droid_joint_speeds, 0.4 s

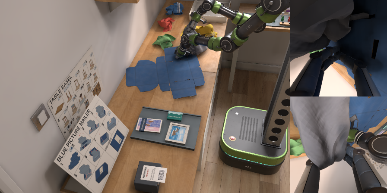R joints 1 3 111 -5 -76 -105, 584 -164 183, 37 54 -75, -51 80 32, 0, tips 0 -12 146, 12 0 145, -12 1 147. L joints -29 27 51 -14 -60 -41, 653 -113 23, 45 -59 -67, 5 76 -64, 0, tips 0 -3 142, 12 -5 147, -12 -2 147. Torso joints 682. Base. Camera 185 1494 1221, 31 -65 -70, -93 -35 -10

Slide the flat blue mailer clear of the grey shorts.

[0.00, 0.00, 0.00, 0.00, 0.00, 0.00, 1.00, 0.000, 0.000, 0.000, 0.000, 0.000, 0.000, 0.000, 0.000, 0.000, 0.00, -0.01, 0.02, 0.00, -0.01, 0.00, 1.00, 0.000, 0.025, 0.011, 0.000, -0.021, 0.011, 0.000, -0.022, 0.011, 0.001, 0.000, 0.000, 0.000]
